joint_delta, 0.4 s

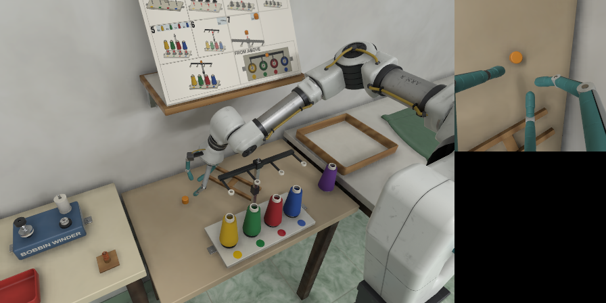R joints 94 10 -119 98 63 -49 124, 619 144 72, 32 24 -92, 89 -41 20, 41, tips 0 -51 200, 13 7 199, -13 7 199. Torso joints 345. Camera -61 409 787, 68 -38 -63, -48 -88 2

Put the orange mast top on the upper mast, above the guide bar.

R449528553421688644220501t500500500i500500500m500500500
